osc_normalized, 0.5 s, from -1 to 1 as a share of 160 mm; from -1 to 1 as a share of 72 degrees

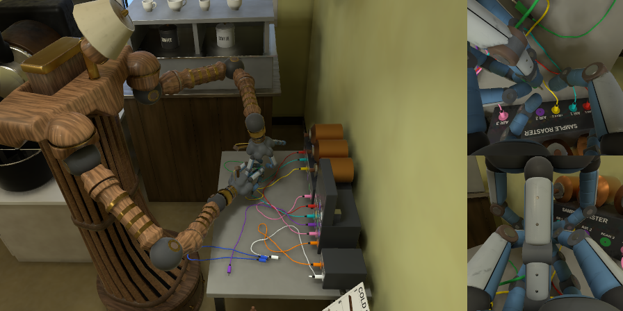R 596 255 128, 43 90 1, 64 -30 -71, 8, tips 0 -19 178, 14 0 178, 1 9 179, -12 0 179. L 610 291 134, 10 20 -97, -89 45 0, 23, tips 0 21 163, 140 0 163, 0 -21 163, -146 0 158. Base. Camera 950 -1029 1328, -27 72 -64, 95 31 -5

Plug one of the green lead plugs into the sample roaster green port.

[0.107, 0.002, -0.024, -0.020, 0.025, -0.067, 1.00, 0.000, -0.024, 0.018, 0.036, 0.006, 0.032, 0.000, 0.036, 0.037, -0.042, 0.000, 0.031, 0.183, 0.364, 0.323, 0.000, 0.000, 0.000, 0.77, 0.000, 0.000, 0.000, -0.025, -0.001, 0.029, 0.000, 0.000, 0.000, 0.000, 0.000, 0.000, 0.000, 0.000, 0.000]
